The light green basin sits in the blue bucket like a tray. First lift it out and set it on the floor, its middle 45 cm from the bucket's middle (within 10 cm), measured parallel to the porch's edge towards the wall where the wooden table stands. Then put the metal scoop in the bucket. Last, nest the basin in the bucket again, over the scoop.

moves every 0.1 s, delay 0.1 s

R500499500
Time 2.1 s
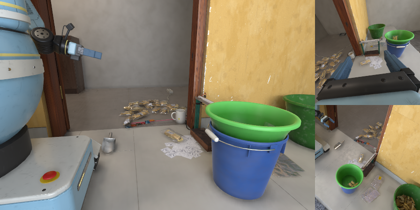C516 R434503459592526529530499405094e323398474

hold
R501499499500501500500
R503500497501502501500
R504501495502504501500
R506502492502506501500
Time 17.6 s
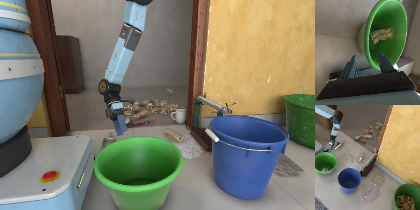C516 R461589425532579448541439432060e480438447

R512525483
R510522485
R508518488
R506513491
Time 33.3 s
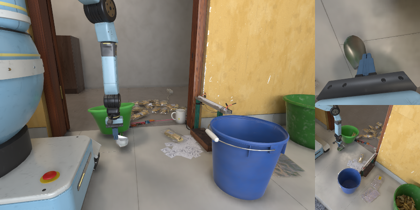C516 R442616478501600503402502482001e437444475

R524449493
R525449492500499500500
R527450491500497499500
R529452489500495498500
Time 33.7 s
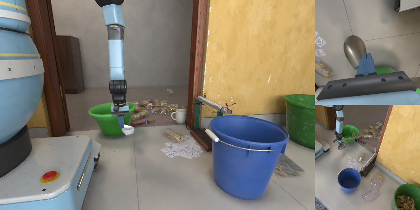C516 R452595474501600504402502481001e446423480

R530453487500493498500
R532455486500491497500
R534456485500490496500
R535457483499488496500
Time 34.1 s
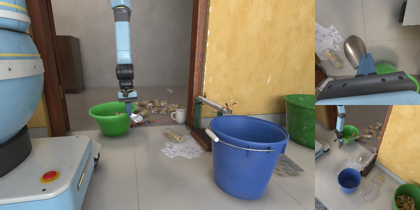C516 R465576468505600504405506470001e452405482

R538459482499487495500
R540462482498485494500
R541465481498484494500
R543468480498483494500
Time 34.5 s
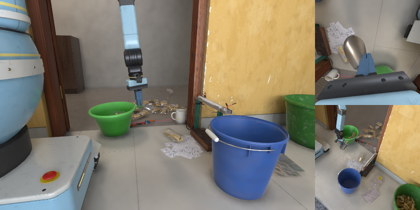C516 R482559460511599504414512450001e453393483

R543472479497482493500
R542474481497482493500
R541476481497482493500
R542478481497482493500
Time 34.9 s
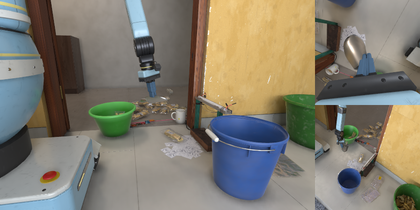C516 R500548451519598504431516429001e453390483

R541479481496482493500
R541479481496483493500e494513502
R541480481497483493500
R541482480497482493500
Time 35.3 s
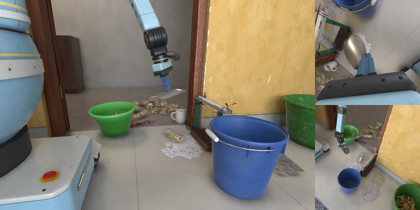C516 R517539442527596504454517413001e451394484

R542483480496482492500
R542485481495483492500
R543486481495483493500
R543488480495483493500e507528492
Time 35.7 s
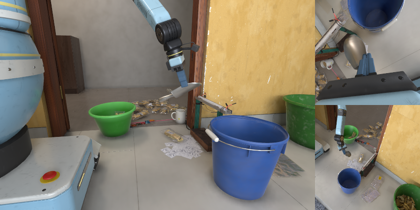C516 R535533433536593506480514403001e453403482

R543489480495483492500e507532491
R543491480494483492500e509532488
R543493479494483492500e512532485
R543495479494483492500e514533483
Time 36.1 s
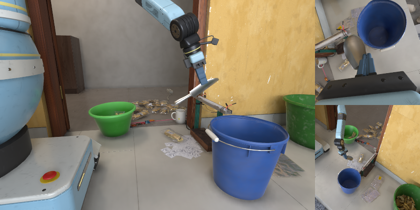C516 R553529424543590508507505400001e457416476

R544496480493484492500e521523480
R544497480493484492500e529512477
R544498479493484492500e535504475
R543498479493484492500e535502473
